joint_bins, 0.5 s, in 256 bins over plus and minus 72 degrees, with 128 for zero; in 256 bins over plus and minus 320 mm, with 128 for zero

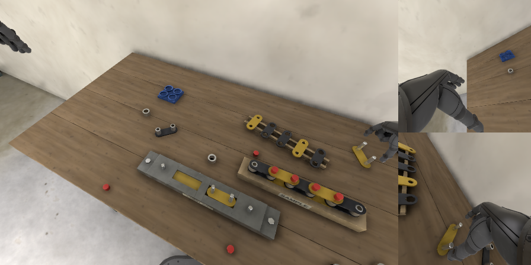R joints 79 96 -94 103 81 -38 10, 448 -496 65, 0 0 -100, 100 2 0, 51, tips 12 -4 104, 12 83 105, 5 36 62, -8 34 55, -18 33 50. L joints 148 81 -124 107 89 -77 26, 475 400 302, 0 0 -100, -100 0 0, 81, tips 13 10 103, 18 -89 104, 3 -90 105, -11 -90 102, -24 -88 86. Torso joints 679. Base. Head 1 52. Camera 127 2 523, 61 2 -79, 3 -100 0

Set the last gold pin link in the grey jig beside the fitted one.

124 126 124 125 126 136 130 160 128 128 128 128 128 128 128 128 128 128 128 128 128 128 128 128 128 128 128 128 128 128 255 128 128 128 128 128 128 128 128 128 128 128 128 128 128 128 128 128 128 128 128 128
